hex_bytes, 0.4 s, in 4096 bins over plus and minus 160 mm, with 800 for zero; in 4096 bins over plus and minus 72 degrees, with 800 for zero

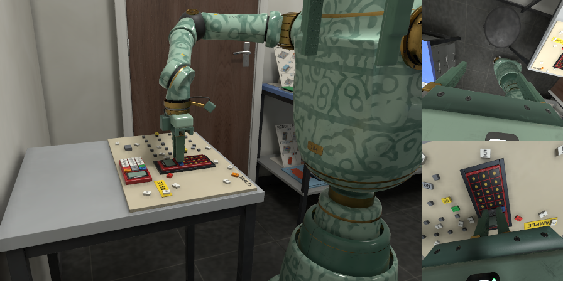R -81 332 834, 1 100 0, 37 0 -93, 16. L 151 22 394, 0 100 0, -38 0 93, 110. Base. Camera 372, 1 33 95, 100 -2 0

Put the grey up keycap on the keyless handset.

80180080B800800800B6F800800800800800800000800800800
